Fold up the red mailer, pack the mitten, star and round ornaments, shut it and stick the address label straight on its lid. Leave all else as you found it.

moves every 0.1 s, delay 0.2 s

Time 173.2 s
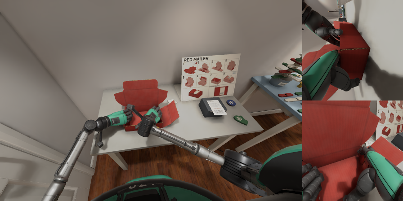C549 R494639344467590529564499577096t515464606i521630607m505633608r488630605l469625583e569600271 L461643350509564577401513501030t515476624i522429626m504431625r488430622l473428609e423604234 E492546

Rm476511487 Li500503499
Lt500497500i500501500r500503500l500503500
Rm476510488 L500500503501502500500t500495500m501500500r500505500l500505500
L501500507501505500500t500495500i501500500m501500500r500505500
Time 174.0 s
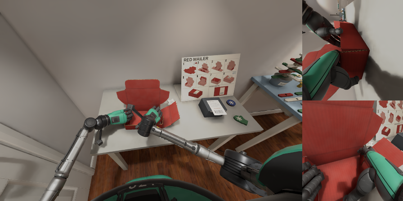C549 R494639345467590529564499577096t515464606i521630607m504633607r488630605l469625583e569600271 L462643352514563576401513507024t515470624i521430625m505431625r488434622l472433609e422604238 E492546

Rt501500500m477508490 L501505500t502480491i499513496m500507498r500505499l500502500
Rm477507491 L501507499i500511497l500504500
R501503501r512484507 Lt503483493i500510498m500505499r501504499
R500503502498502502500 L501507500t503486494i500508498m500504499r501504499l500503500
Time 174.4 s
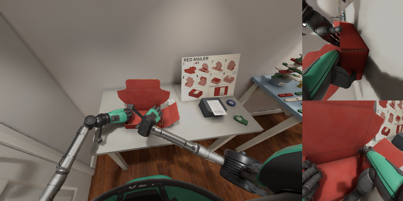C549 R494639345468590529565499576096t515464606i521630607m504633607r488630605l469625583e569600271 L462643354516563576401513510004t516457620i520439623m504438623r487437621l472433609e422603240 E492546

R500503502498503502500m478506492 Lt502491497i500505499m500503500
R501503503498503502500r511485507 Lt502496499i500502499m500501500r500502500
Rm478505493 Lt502500501i500499500m500500501r500501500
R501504502499502501500 Lt502503501i500498500m500499500
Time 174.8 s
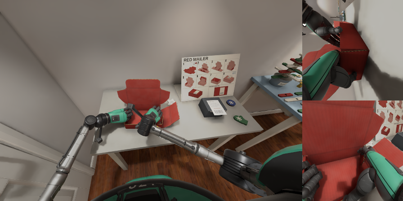C548 R494639345467590529566499576096t515464606i521630607m504633607r488630605l469625583e568600272 L462644354516563576401514509004t515458620i521439624m504438624r488437621l472437609e422603241 E492546

R501504501r512486506 Lt501504502i500497501m500499500
Rm479505493 Li500499501m500501500
Rm479505494r512487506 Li500502500l501501500
Rm479504494 Lt499499500
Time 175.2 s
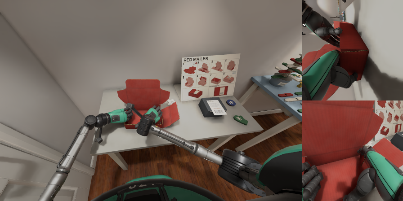C549 R494639345468590530566499575096t515464606i521630607m503632607r487629605l469625583e567600272 L462644354516564575401514510010t516462622i521437624m504437624r487437622l472437609e422603241 E492546

Lt499507501i500500501m500500501r500499500l500497500
Rr512488505 Li500499501l501496499
Rm480504495 Ll501496499
Rm480503495r512489505 L501505498502499501500l500499500
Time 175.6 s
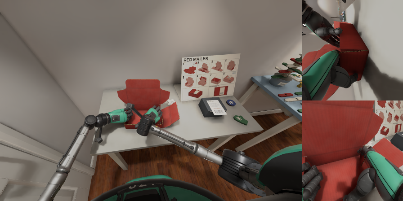C549 R494639345468590530566499575096t515464606i521630607m503632607r487629605l469625583e567600272 L462644354517564575401514510011t516464623i521437625m504437625r487437622l472437610e422603241 E492546

L501505497
Li500501499
Rm480503496r513490505
R500500501500500500500m481503496r513490504 L500500501500500500500m500501499
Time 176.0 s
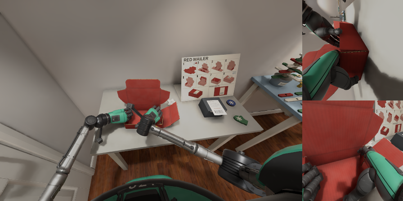C549 R494639345468590530566499575096t515464606i521630607m503632607r487629605l469625583e567600272 L462644353516564575401514509018t515470624i521436626m504436626r487436622l472434609e422603240 E492546

Rr513491504
Rm482502496
hold
Rr514493503
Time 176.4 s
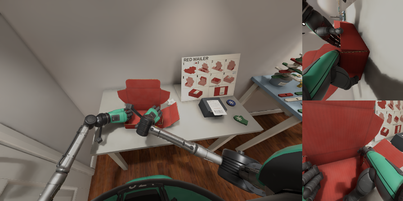C549 R494639345469590530566497575096t515463606i521630607m502631608r487628606l469625583e567600271 L462644353516565574401514509018t515470624i521436625m504436626r487436622l472434609e422603240 E492546

Rm483503496 Lm500501499
R501502500499501501500r514494502 L500502499
R502503500498501502500m484503496 L500504498502499501500i500502500
R502504500498501503500r514495501 L501506497
L501506495502498500500
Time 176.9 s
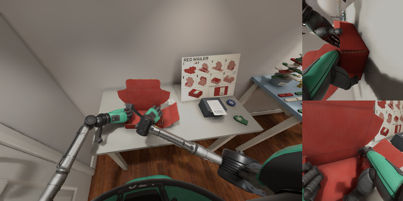C549 R494638345469590530566498575096t515464606i521630607m502631608r487628606l469625583e567600271 L462644353516564575401514509019t515470624i521436625m504436625r487436622l472434609e422603240 E492546

Rm485502496 L502506494502498500500
Rm485502497r514495501 L502505494502498501500m500501500
L501505495502498501500
Rr514495501 L501505496
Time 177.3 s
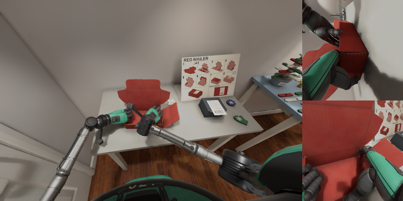C549 R494639345468590530567499574096t515464606i521630607m503631607r487630605l469625583e567600271 L462644352514564576401514506018t515470624i521437625m504436625r487435622l472434609e423604238 E492546

Rm486502498 Lm500501500
Rr514495501
Rr514496501 Li501500500
Rm486502499 Li500499500m500501500
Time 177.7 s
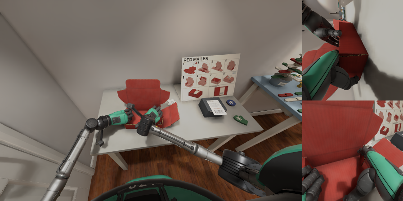C549 R494639345468590530567499574096t515464606i521630607m503631607r488630605l469625583e567600271 L462644351512564576401514504018t515470624i521437625m504437625r487436622l472434609e423604237 E492546

hold
Rm487501499 L501507499
Rr514496501 L501509499
L501510499
R501504501498501501500r513497501 L501511499
R500504502498502501500m487500499
R499503503498503501500 Lm500499500
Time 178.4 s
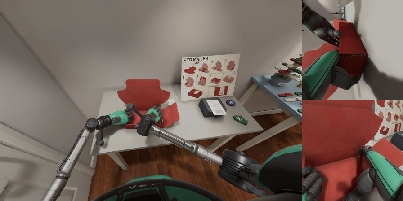C548 R494639345468590530567499574096t515464606i521630607m504631608r489630605l469625583e567600272 L462645352512564575401514504018t515470624i521437625m504437625r487436622l472434609e423604238 E492546

R499503503498503502500 L500510500m500499500
R499503503499503502500m486499500r512497500
R499503503499503501500
R499504503r511497500
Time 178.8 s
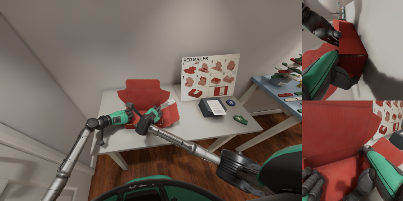C548 R494639346469590531569499572096t515464606i521630607m504631608r489631605l469625583e566600272 L462645352512565575401514504018t515470624i521436625m504436625r487436622l472434609e423604238 E492546

Rm487500499
Rr510496501
hold
hold
R499504503499502502500r509496501
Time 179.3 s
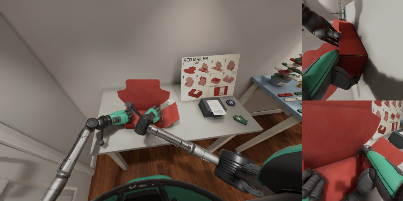C548 R494639346470590532571499571096t514464606i521630607m503630608r489631604l469625583e565601272 L462645352512565575401514504018t515470624i521436625m504436625r487436622l472434609e423604238 E492546

R499504504499503502500r509496502
R498504504498503501500t502500500m488501499
R498504504498503501500r508496502
R498504504
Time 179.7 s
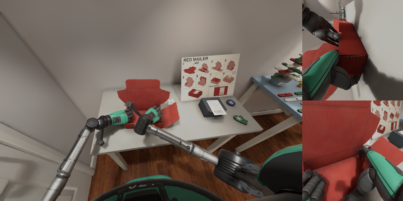C548 R494639347470590532572499569096t514464606i521630607m503630608r489631604l469625583e564601272 L462645352512565575401514504018t515470624i521436625m504436625r487436622l472434609e423604238 E492546

R499504504499502501500
R499504504499502501500t503501501m489501499r507496502
Rr507496502
hold
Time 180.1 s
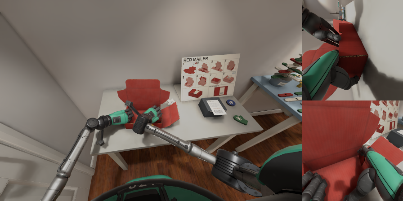C548 R493639347471590533574499568096t514463606i521630607m503630608r489631604l469625583e562601272 L462645352512565575401514504018t515470624i521436625m504436625r487436622l472434609e423604238 E492546

hold
Rt503501501r507496503 Lt500496500i500505500m500505500r500505500l500505500
Rr506496503
Lt500496500i500505500m500505500r500505500l500505500
Rm490502498r506495502 Lt500496501i500501500m500500499r500500499l501500500
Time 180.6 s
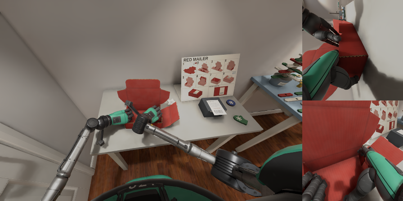C548 R493639347471590533574499567096t515463606i521630607m503630608r489631604l469625583e562601272 L462645352512565575401514504014t515468624i521439626m504438626r487438622l472437609e423604238 E492546

Lt500497500
L499510500t500495500
Rt502501502m491502499 L500512500t500493497i500506498m500503499r500501500l500501500
Rr506495503 L501514500t502480492i499513496m500507498r500502499
L501515500t504469484i499519492m501510496r501504499l500502499
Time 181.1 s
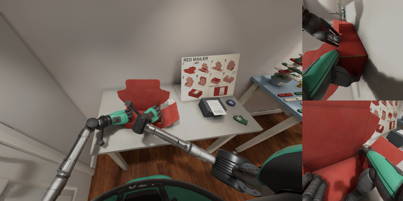C548 R493639347471590533574499567096t515463606i521630607m503630608r488631604l469625583e562601272 L463645352512565575401514504009t515464625i521440626m504439625r487438621l473437610e423604238 E492546

L501516499t505466483i499519492m501510496r501504499l500503499
Rt502501500m492502498 Lt505467483i499519492m501510496
Rr505495503 L501516499l500502500
L501517499r500504499
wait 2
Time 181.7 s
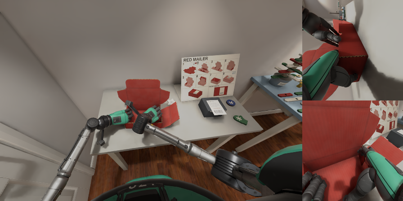C548 R493639348471590533574499567096t516463606i521630607m503630608r488631604l469625583e562601273 L463645352512565575401514504005t515462624i523443625m504441625r488439621l472438609e423604239 E492546

Rm493502499r505494504
L500516499
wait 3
R500501503496501504500t501502501m493503499
R500498503494501507500
R499499504494503507500m494503499r504494504
R498501505496504504500t499499500m494503498
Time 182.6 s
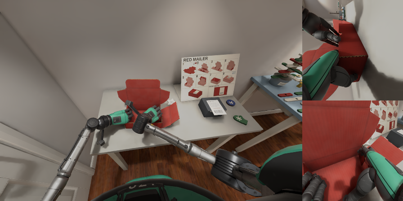C548 R493638348470590532574501567096t516464606i521630607m503630608r488631604l469625583e562601273 L463645352512565575401514504005t515462624i523443625m504441625r488440621l472438609e423604239 E492546

R498505505499504500500
R498507503501502498500
R498508502502501496500t499499499
R498508502502501497500r504493503
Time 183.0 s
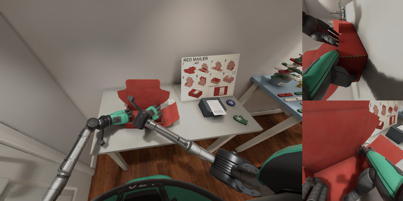C548 R493637348467590530577506564096t516464607i521630607m504630609r488631605l469625583e560601273 L463645352512565575401514504005t515462624i523443625m504441625r488440621l472438609e423604239 E492546

R498507502501500498500
Rt498501501
R499506502m494505497
Rt497501501m495505497r503495503
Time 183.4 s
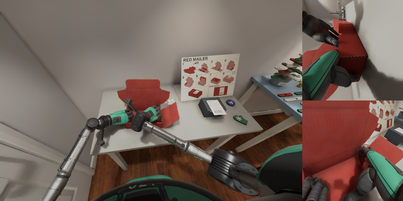C548 R493638349471590534577501563096t517463605i521630607m503629609r488630605l469625583e559601273 L463645352512565575401514504005t515462624i523443625m504441625r488440621l472438609e423604239 E492546

R499507502501501499500
R499508502501501498500t497502502
R499509502t496502502
R499510502501501497500m495506496r504495503
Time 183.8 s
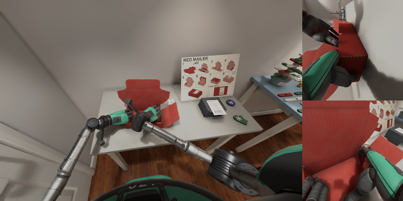C548 R493638349471590534577501563096t517463605i521630607m503629609r488630604l469625583e559601273 L463645352512565575401514504005t515462624i523443625m504441625r488440621l472438609e423604239 E492546

Rr504496503
R499511502501500496500m496506496
Rt495503503
Rt494503503
R499510502502501497500
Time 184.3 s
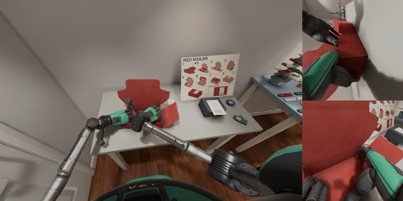C548 R493638349472590534577501563096t517463605i521630607m503630608r488631604l469625583e559601273 L462645352512565575401514504005t515462624i523443625m504441625r488440621l472438609e423604239 E492546

Rt493504504r503494503
Rm496506497
Rt492504504 Lt503474488i497514494m500507497r500503499
L500512500504503501500t501491497i499505498m500502499r500501500l500501500
Rt491504504r503494504 L499508500504505501500t500501500i501500500m500499500r500499500l500499500
Rt491505504m497506497 L499504500504506500500t500501500i501499500r500498500l500498500
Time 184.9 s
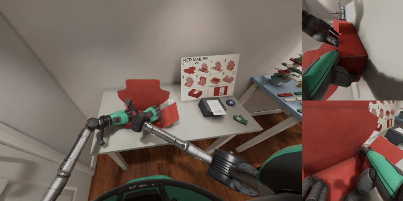C548 R492638349471590534577501563096t517463605i521630607m503630608r488631604l469625583e559601273 L462645352512565575401514504005t515462624i523443625m504441625r487440621l472438609e423604239 E492546

Rt491505504 L497500501504506500500t500501500i501498500m500498500r500497500l500497500
Rt491505504 L496496501504507500500t500500499i500497500m500497500r500497500l500497500
R500511502 L496494503503507500500t500505499i500494500m500494500r500494500l500495500
Rt491505504m497506496 L497495508t500507499i498495499m500494500
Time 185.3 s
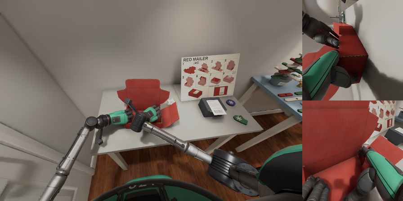C548 R492638348471590534577501563096t516463605i521630607m503630608r488631604l469625583e559601272 L463644352516565574401513510010t515466625i524441625m504440625r487438621l472436609e421603240 E492546

L499497513502502499500t500506500i498496499r500498500
L500500516m500499501
Rr503494504 L499501515t500500501i497500500
L499504510i498502500m500501500
